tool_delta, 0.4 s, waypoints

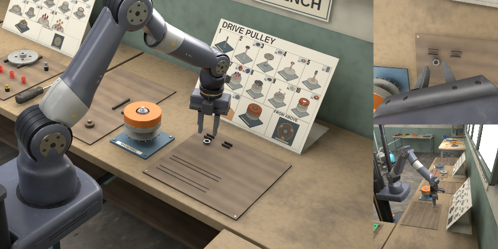R 108 951 1444, -1 100 -1, 97 1 -25, 33. Base. Camera 1000, 3 54 84, 100 -5 0

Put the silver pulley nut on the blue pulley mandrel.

R500501534500500501500 B500500500
